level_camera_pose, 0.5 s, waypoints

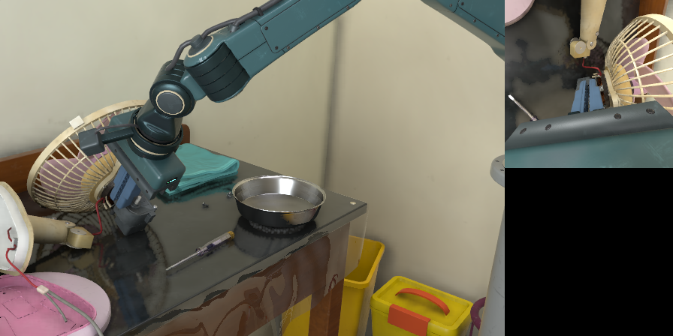R -169 352 811, -40 82 41, -64 -57 51, 5. Camera 426, 1 35 94, 100 -4 0
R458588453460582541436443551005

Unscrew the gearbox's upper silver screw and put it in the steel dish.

R458588452460582541420447529000
